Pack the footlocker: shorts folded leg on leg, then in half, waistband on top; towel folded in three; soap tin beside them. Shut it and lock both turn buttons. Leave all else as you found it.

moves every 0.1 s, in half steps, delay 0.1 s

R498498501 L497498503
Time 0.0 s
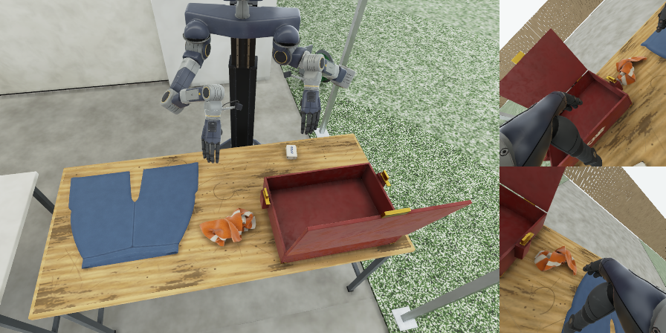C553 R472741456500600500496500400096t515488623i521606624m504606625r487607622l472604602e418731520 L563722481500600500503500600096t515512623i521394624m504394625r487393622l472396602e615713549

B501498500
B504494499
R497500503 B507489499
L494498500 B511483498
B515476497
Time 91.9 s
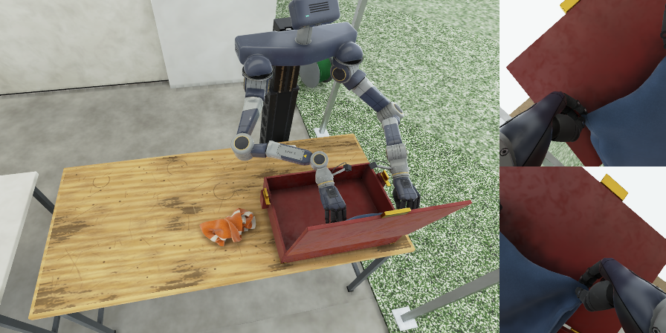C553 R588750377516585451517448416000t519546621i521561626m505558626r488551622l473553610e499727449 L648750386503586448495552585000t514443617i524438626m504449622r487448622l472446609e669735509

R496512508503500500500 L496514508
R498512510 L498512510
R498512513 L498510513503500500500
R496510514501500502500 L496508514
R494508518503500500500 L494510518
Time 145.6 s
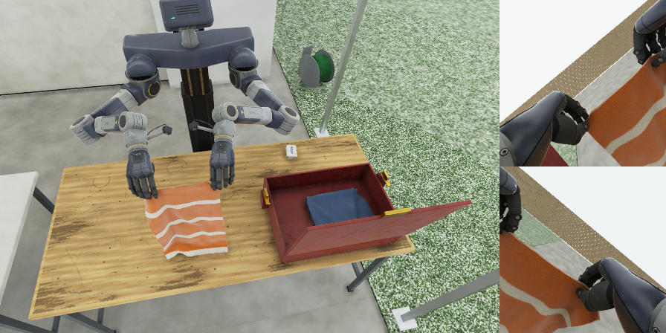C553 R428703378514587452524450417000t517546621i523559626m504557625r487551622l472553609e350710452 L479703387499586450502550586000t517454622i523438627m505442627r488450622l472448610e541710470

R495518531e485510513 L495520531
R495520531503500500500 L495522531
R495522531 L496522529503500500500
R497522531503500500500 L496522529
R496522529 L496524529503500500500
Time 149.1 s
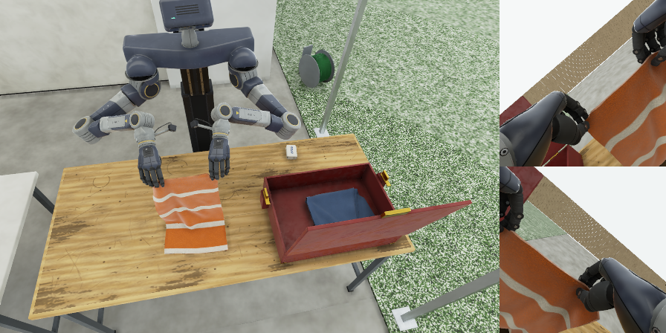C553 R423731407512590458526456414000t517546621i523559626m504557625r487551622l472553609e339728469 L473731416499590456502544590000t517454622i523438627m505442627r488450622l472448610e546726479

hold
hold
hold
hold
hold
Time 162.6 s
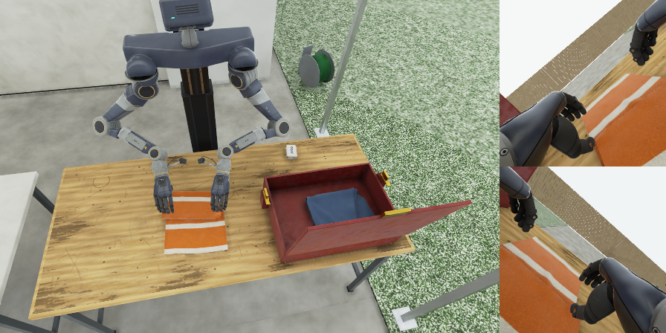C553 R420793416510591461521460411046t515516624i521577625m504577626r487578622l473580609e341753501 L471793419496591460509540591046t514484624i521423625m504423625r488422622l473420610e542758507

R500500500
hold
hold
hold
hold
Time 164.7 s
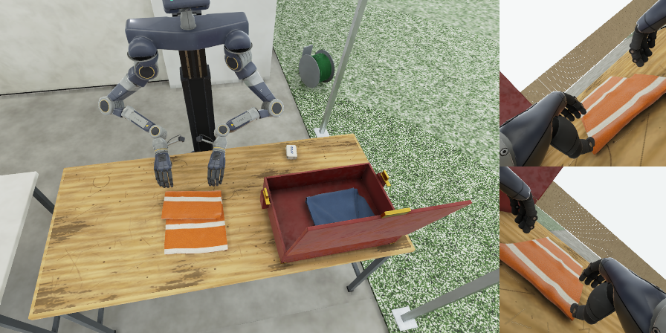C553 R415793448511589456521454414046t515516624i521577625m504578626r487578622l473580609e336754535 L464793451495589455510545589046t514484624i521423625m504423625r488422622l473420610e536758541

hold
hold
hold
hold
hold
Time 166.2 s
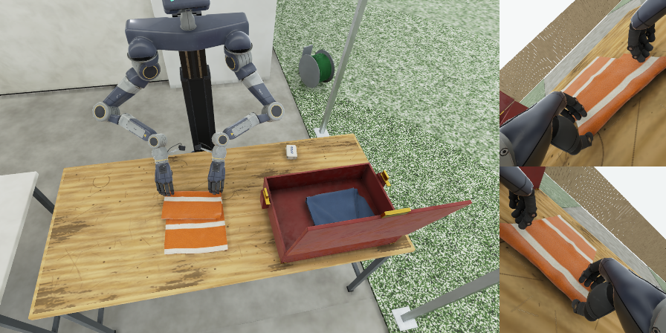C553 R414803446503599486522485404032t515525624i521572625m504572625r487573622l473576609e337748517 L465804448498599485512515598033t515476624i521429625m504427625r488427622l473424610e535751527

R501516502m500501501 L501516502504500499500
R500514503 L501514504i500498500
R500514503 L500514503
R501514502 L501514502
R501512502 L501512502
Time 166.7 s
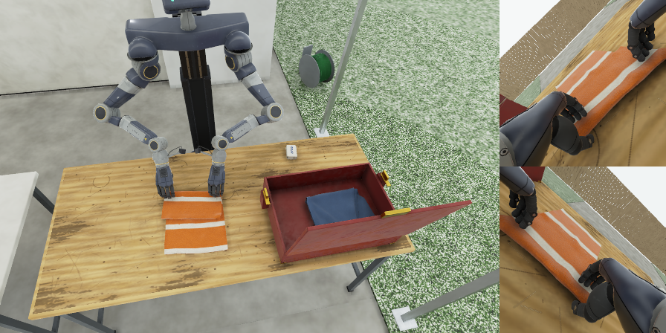C553 R414808445503599489522489403036t515521624i521572626m504573626r487573622l473575609e338748515 L465808448499599489512511599036t515479625i521428625m504427625r488427622l473425610e534750524

R501510502 L501510502
R500508503 L501510502
R500504503
hold
Rm500499499
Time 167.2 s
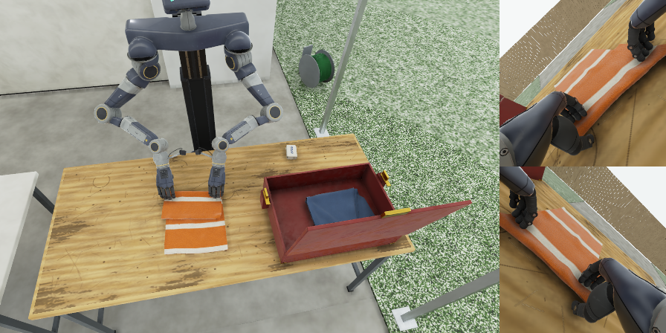C553 R414810445503599489522489403037t515521624i521573626m504573625r487573622l473575609e338749516 L465810448499599489512511599036t515479625i521427625m504428625r488427622l473425610e533751525

hold
Ri500499500r500497500l500497500 Lt500499500r500503500l500503500
R500502500t500507499i500495499m500498500r500494500l500493500 L500500500t500493499i500503500m500501500r500506500l500505500
R500502497t501517497i500490498m500496500 L499500498t501484497i500507499m500503499r500505500
Rt503529491i500484496m500492498 L500500497t502473492i500514497m500507498r500503500l500503500
R502500499t503529489i499483495m500491498r500497500l500497500 Lt503472490i499516496m500509498r500503500l500503500
Rt503528486i499482494m501489497r500496500l500496500e501494489 L500500500t499510503i500500501m500502501r500501500l500501500
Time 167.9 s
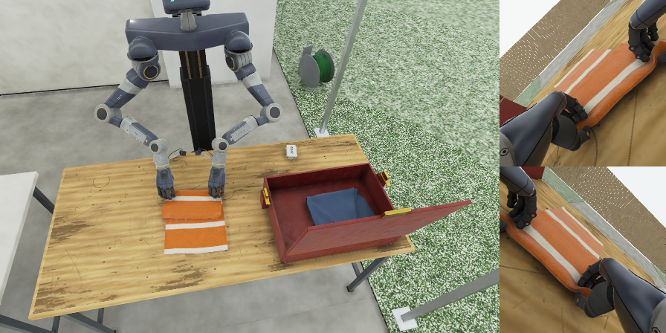C553 R414810445503599489522489403014t516537621i521563624m504568624r487567622l473569609e339749515 L465810447499599489512511599016t516463622i521434624m504431624r488433622l473430610e533751525

R500500500t502521490m501491498r500495500l500495500 L499500498t499505503i500500501m500499501r500503500l500503500
R500500497t502519490i500483494m500492498r500495500l500496500 L500500497t501489496i500509497m500503499r500503500l500504500
Rt502518491i500483495r500496500l500496500 L500500497t504469485i500517494m500508498r500504500
R500500497t501516492i500484495m500493498r500496500l500497500 L500500497m500508498r500503500l500503499
R500500497t502520490i499482494m500492498l500497500 Lt503475486i499517494m500507498r500503500l500503499
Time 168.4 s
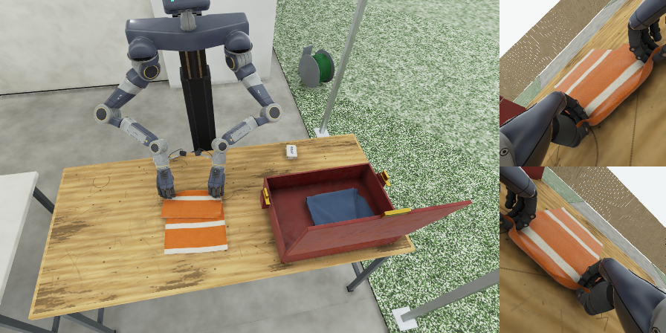C553 R414810444503599489522489403001t517544620i521561624m504561623r487560622l472562609e339748514 L465810447499599489512511599001t517455620i521440624m504439623r488438622l472435610e533751524

R500500497t501519491r500497500l500497500 L500500500t503475486m500506498r500503500l500503500
Rt502523488i499480492m501491497r500497500l500497500 L500500497t503474485i498519493m500506498l500503500
R500502497t503526486i499479491m501491496 L500500497t504472483i499521492m501507498r500502500
R500502497t503527485i498478491m501490496r500498500 L500500497t504471482r500502500l500502500
R500500497t502529484m500490496l500499500 Lt504470481i499523491m501508497r500502500l500502500
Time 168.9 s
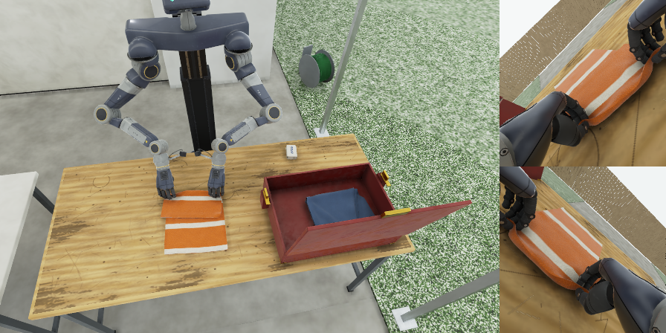C553 R414810443503599489522489403000t519544620i523560625m505560624r487557622l472558609e339748513 L465810446499599489512511599000t517455621i522440625m504441623r488441622l472440609e532751523

R500500497t502529483i498476490m500489496r500498500l500499500 L499500498t503469481r500502500l500502500
Rt504530482l500498500 L499500498m500508497r500502500l500502500
R500502497i502474489m501488495r500498500 L499500498t504468480i497523490
Rt505530482l500498500 Li497524490m500508497l500501500
Rr500498500 L500500500m500508497r500501500l500501500
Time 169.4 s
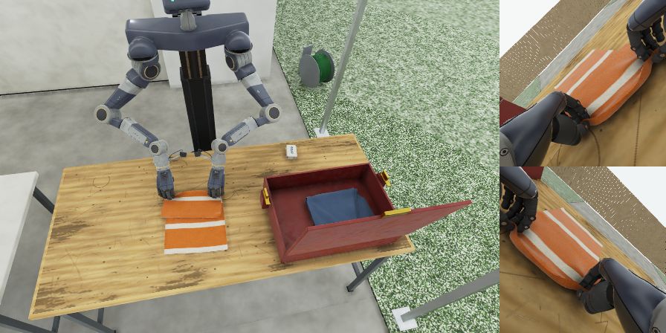C553 R415810442503599489522489403000t516545621i517560625m504559625r487554622l472556609e339748512 L465810445499599489512511599000t520454621i527440625m505443623r488444622l472442609e532751523

Rm501488495 Lt501468480r500502500l500501500
Lm500508497l500501500
Rt504531481 Lt502467480l500501500
Ri502474488 Lt502467479i493524489r500501500l500501500
Rl500499500 Li493525489m501508496l500501500
Lt503467479
hold
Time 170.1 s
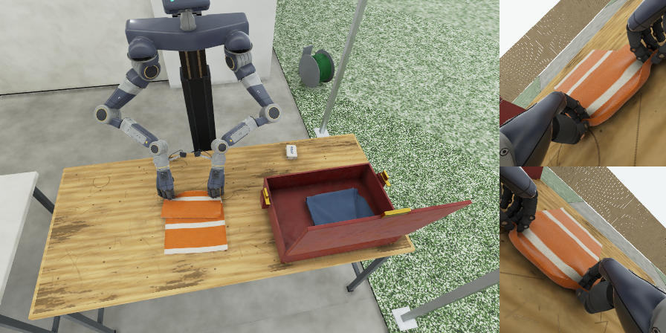C553 R415810442503599489522489403000t517545621i519560626m505558625r487553622l472555609e339748512 L464810445499599489512511599000t517453621i523439626m504445623r488446622l472444609e532751523

Li497527488
R501500502
R501494502501500502500 L500494500
R500488500 L500488500
R500484500i500473488m500487494r500499499 L500484500
R501480502502500499500t503532481 L500480500501500502500
R500478500 L500478500503500500500e504482486
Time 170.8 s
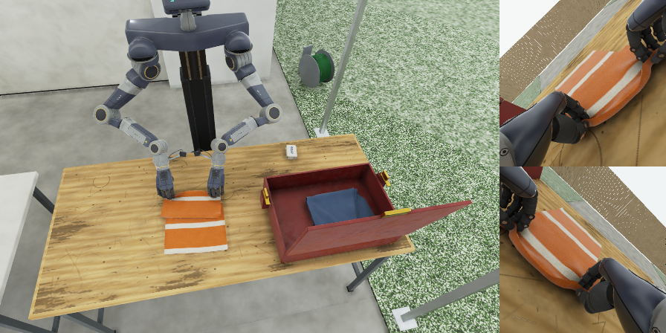C553 R415808442502599490522490403000t518545621i520560626m505558625r487553622l472554609e339747512 L464808445499599489512511599000t517453621i522439626m504444623r488447622l472445609e532750522

R500476500501500502500r500499500 L500476500e504482486
R502476499 L500476500e504486489
R502474499t502532480l500499500 L502474499
R500472497m501487494r501499500 L502472499503498500500
R500470497502498499500 L500470497
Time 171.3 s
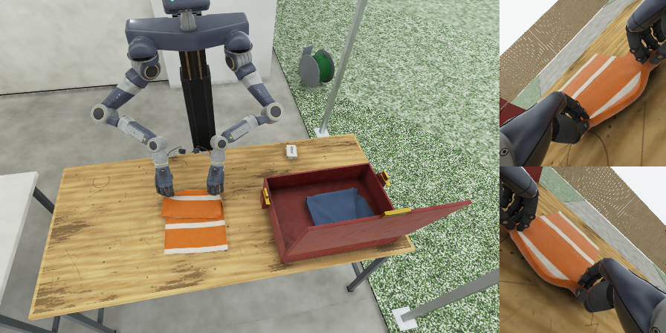C553 R415803441502600491522491403000t519545621i521560626m504558625r487552622l472554609e338744509 L464803444499600491512509599000t517453621i522439626m504444623r488447622l472445609e534746520

R502466496 L500466497
R502464496t502532480 L502464496
R502462496e496476480 L502462496499498498500
R502460493498498501500 L500460494
R504456492 L502458493e504478486
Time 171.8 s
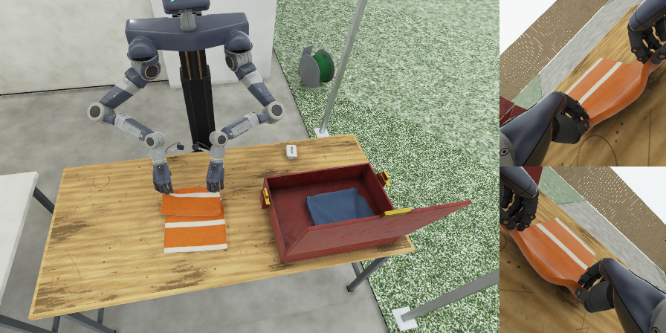C553 R415794440503600492523491403000t519545621i522560626m505558626r488552622l472553609e337739506 L465794443499600492511508599000t517453621i522439626m504444623r488447622l472445609e534743517

R504456492500498500500 L504456492500498500500e506474485
R502454493 L502454493e503476485
R502452490 L500454494e503478485
R502452490500498500500 L502452493e503476485
R504452492 L503452495500498500500e501476486
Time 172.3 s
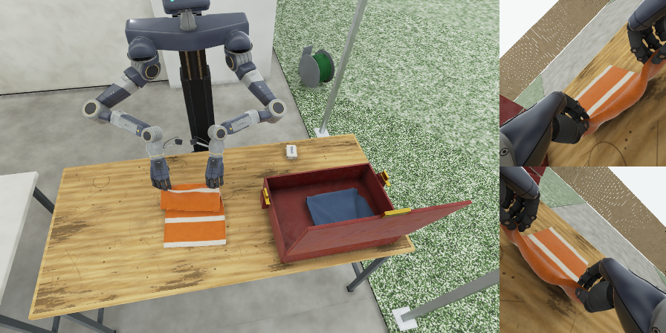C553 R415781437502600491525491403000t519545621i522560626m505558626r488552622l472553609e336732501 L465781440500600491510509599000t517453621i522439626m504444623r488447622l472445609e535737513

R502450493 L503450495e501476486
R502450493 L502450496e501476486
R502450493500498500500 L502450496500498500500e502476487
R502450493 L503450497
R502452493500498500500 L502452499
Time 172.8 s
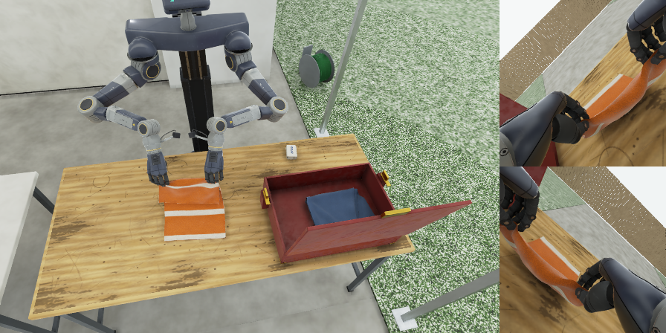C553 R416768434503600492526491404000t519545621i522560626m505558626r488551622l472553609e336725497 L465768438500600491508509599000t517453621i522439626m504444623r488447622l472445609e536730509

R503452495 L500452500500498500500
R502452496497498500500 L501452502497496500500
R500452497497496500500 L501452504497496500500
R502450499497494500500e498472494 L502452506497496500500e501474489
R504450499497494500500e499470493 L502450506497494500500e501470489
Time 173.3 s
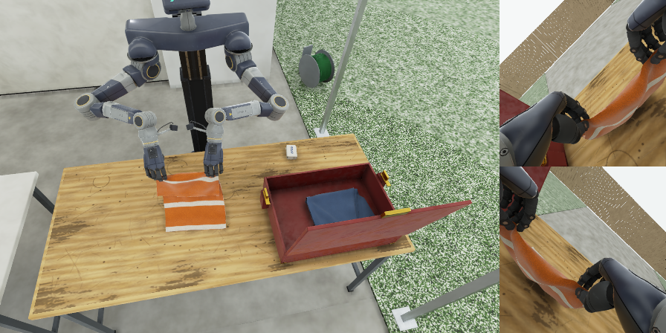C553 R416755432503600491528490405000t519545621i522560626m505558626r488551622l472553609e336718494 L466755438500600490506510599000t517453621i522439626m504444623r488447622l472445609e535725506

R504450499496494498500e499474493 L502450506496494501500e498474491
R503450497496496498500e500476494 L501450507496494501500e498476491
R503450497497496500500i498472487e504478492 L502450509497494500500
R504448499497494500500e502476493 L503448510497496500500
R506448500497494497500e505476493 L505448509497496500500
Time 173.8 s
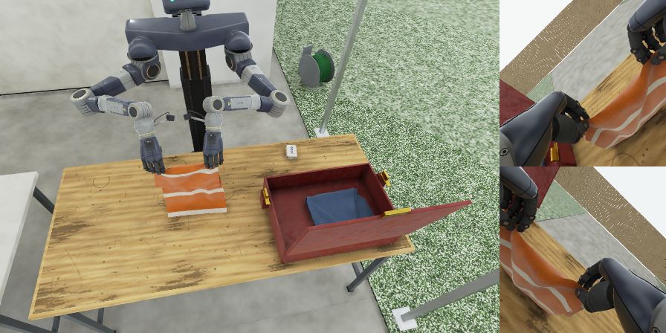C553 R417741431504599488533487406000t519545621i521560626m505558626r488551622l472553609e335711493 L466741439500599487501513599000t517453621i522439626m504444623r488447622l472445609e535717504

R506448500496494498500e505476493 L505450509497494500500
R506450500e502478493 L503450510497494500500
R506452500497496500500e506478492 L503450510497494500500
R506450500496494498500e505478493 L503450510497496500500e499480496
R506450500496494498500 L503452510497496500500e495476494
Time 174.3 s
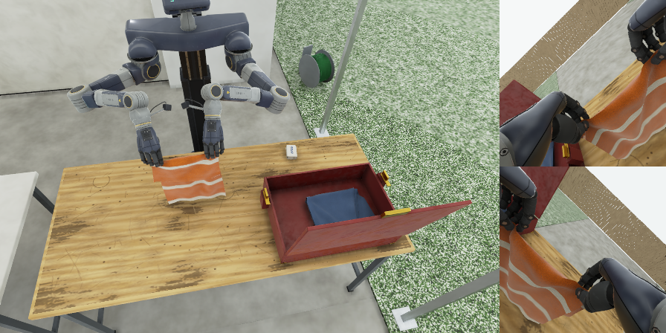C553 R418728430506599485537484409000t519545621i520560626m505558625r488551622l472553609e336704491 L467727440501599484496516599000t517453621i522439626m504444623r488447622l472445609e534709502

R506454500499494498500 L503454510496494498500e494472492
R507452499499492498500 L503452510496492498500e495468494
R507454499496492498500 L505456512497490500500
R508454501496492498500 L505454512497490500500
R508456504496492498500 L504456515497492500500
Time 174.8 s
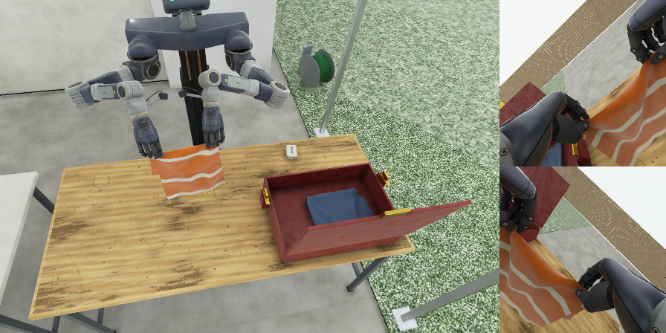C553 R420715429508598483543481412000t519545621i520561626m505558625r488551622l472553609e337699490 L468715443502598481490519598000t517453621i522439626m504444623r488447622l472445609e533702500

R510454502497492497500 L504454515497492500500
R511454501499492498500 L506456516497492500500e493470498
R511456501497490500500 L506456516497492500500e498456504
R510456502496490498500 L506456516496490498500e503444510
R510456502496492498500 L507456518496490498500e504440515
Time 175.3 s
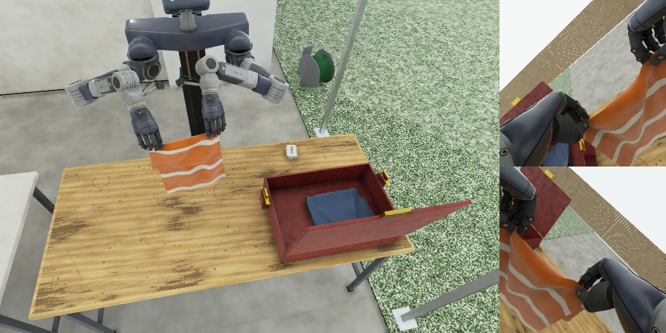C553 R423703429511598482550478416000t519545621i520561626m505558625r488551622l472553609e340695488 L469703446504598479482521596000t517452621i522439626m504444623r488447622l472445609e531693499

R511456504497492500500 L505456519497492500500e503444516
R513460502499492498500 L506460516497492500500e499458511
R508476501499496498500 L503476510e500480506
hold
R500498503
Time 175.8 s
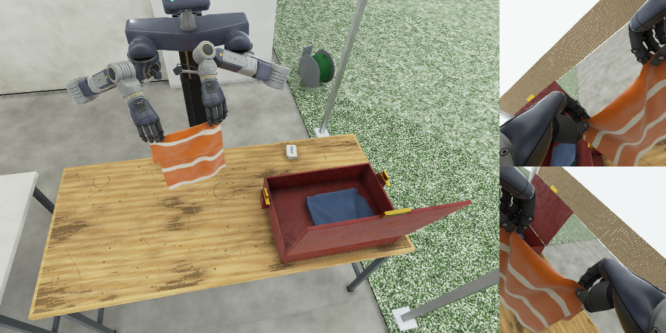C553 R425693429514597480555476420000t519545621i520561626m505557625r488551622l472553609e342690486 L470693449506597476475524594000t517452621i522439626m504444623r488447622l472445609e531680503

hold
L501498504
hold
hold
hold
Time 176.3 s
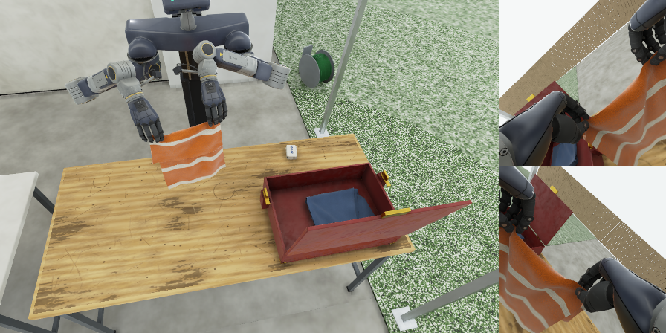C553 R425693429514597480555476420000t519545621i520561626m505557625r488551622l472553609e342690486 L470693449506597477475524594000t517452621i522439626m504444623r488447622l472445609e531680503

hold
hold
hold
hold
hold
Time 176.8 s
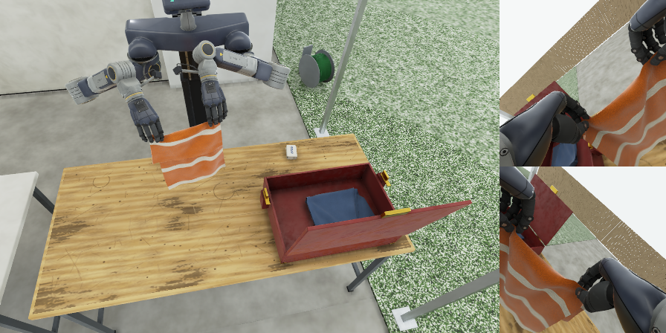C553 R425693429514597480555476420000t519545621i520561626m505557625r488551622l472553609e342690486 L470693449506597477475524594000t517452621i522439626m504444623r488447622l472445609e531680503

hold
hold
hold
hold
Re509516489
Re520530480
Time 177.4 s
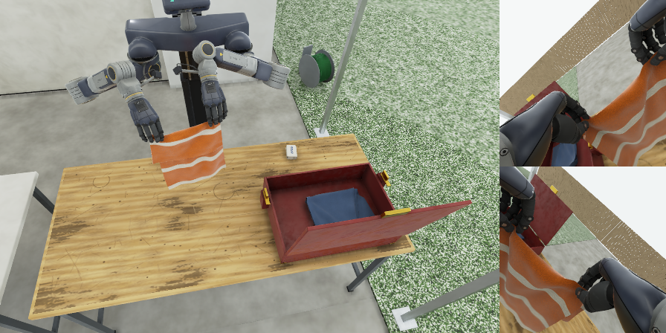C553 R425693429514597480555476420000t519545621i520561626m505557625r488551622l472553609e342690486 L470693449506597477475524594000t517452621i522439626m504444623r488447622l472445609e531680503

Re517532483
hold
hold
hold
B500500501
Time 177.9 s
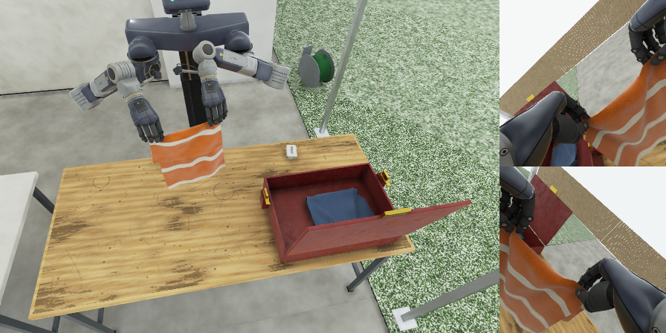C553 R425693429514597480555476420000t519545621i520561626m505557625r488551622l472553609e345696484 L470693449506597477475524594000t517452621i522439626m504444623r488447622l472445609e531680503

B503501506
R501498502 B509503516
B515505528
B521506538
B526508548
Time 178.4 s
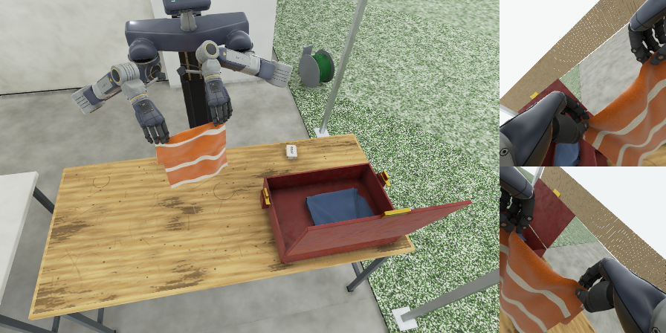C553 R430692427515597480557475422000t519545621i520561626m505557625r488551622l472553609e351696476 L475692449508597476472525593000t517452621i522439626m504444623r488447622l472445609e536680504

B530510556
B533512563
B537513569
B539514574
B540515577
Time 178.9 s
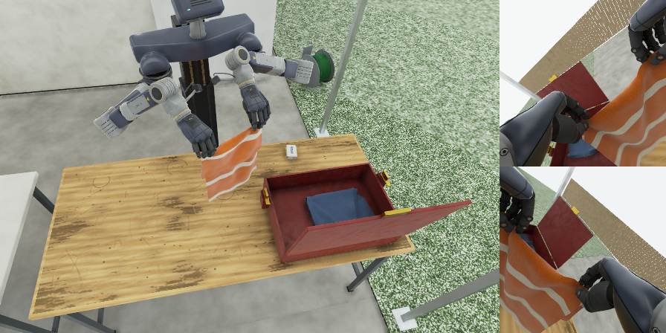C553 R475693413519597485574476437000t519545621i520561626m505557625r488551622l472553609e384695445 L514693445513597479452524584000t517452621i522439626m504444624r488447622l472445609e559680512

L503500503 B541515578
B541515578
B540515576
Rm500488494 B538514573
B536513568
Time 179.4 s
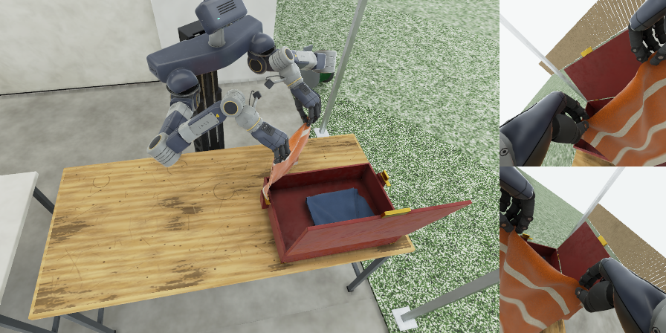C553 R535693411522597491589476462000t520545621i520561626m505557625r488551622l472553609e438695415 L562693453518597484429524566000t516452621i522439626m504443624r488447622l472445609e585680531

B533511562
Lt505468479 B529510554
B524508545
B519506536
B513504526
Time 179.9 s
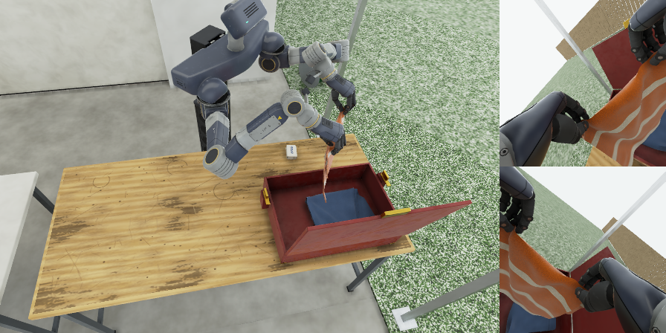C553 R579693422524597496596476483000t520545621i520561626m504557625r488551622l472553609e483695404 L596693469521597488416524549000t516452621i522439626m504443624r488447622l472445609e600680550

B507502515
hold
hold
hold
hold
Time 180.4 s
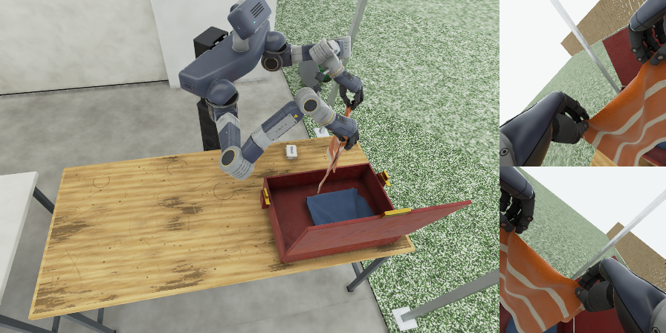C553 R588693427524597497596476488000t520545621i520561626m504556625r488551622l472553609e493695403 L603693474522597489414524544000t516452621i522439626m504443624r488447622l472445609e603680555

hold
hold
hold
hold
hold
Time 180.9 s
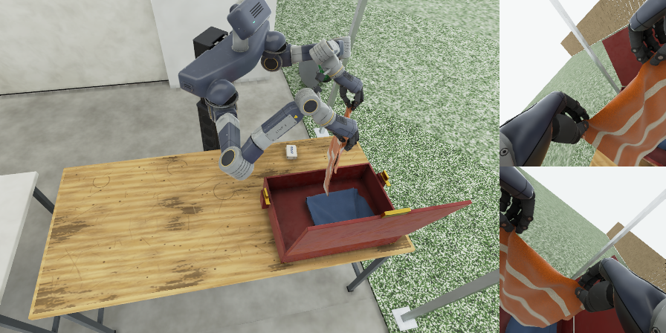C553 R588693426524597497596476488000t520545621i520561626m504556625r488551622l472553609e493695403 L603693474522597489414524544000t516452621i522439626m504443624r488447622l472445609e603680555

hold
hold
hold
hold
R500502482500494503500 L489502483501494502500
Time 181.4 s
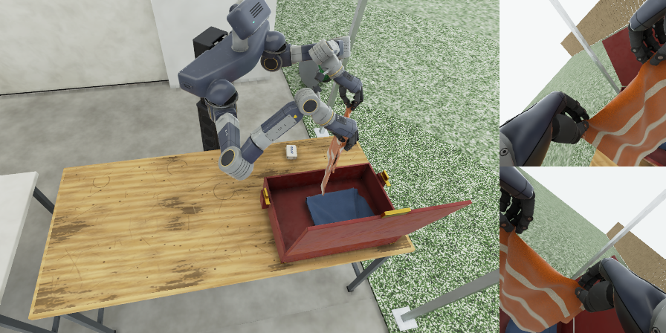C553 R588693426524597497596476488000t520545621i520561626m504556625r488551622l472553609e493695403 L602693474522597489414524544000t516452621i522439626m504443624r488447622l472445609e603680555

R502506462500490503500 L480506464500490503500
R501508452500490503500 L478508456500488503500
R501510452500488503500 L480508457501488504500
R502510456500488503500 L479508460501488504500
R502508459498488504500 L480510464500488503500
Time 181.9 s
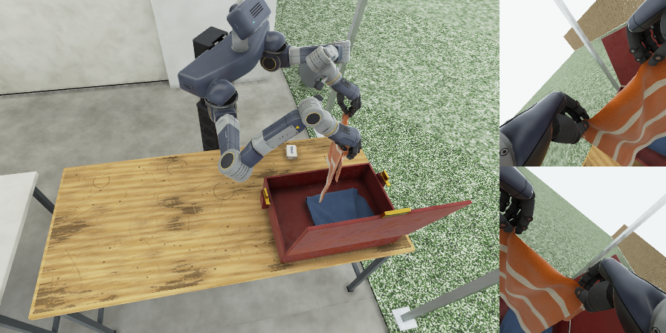C553 R588695417522598499598478496000t520545621i520561626m504556625r488551622l472553609e493699403 L598695465520598492410521537000t516452621i522439626m504443624r488447622l472445609e600679543

R503508463498488504500 L480510467500490503500e480494457
R503512466500488503500r500499500 L481512469500490503500
R501514467500490503500 L483512470501488504500
R501512470498490504500 L484514472501488504500
R501512473498488504500 L484514474500488503500
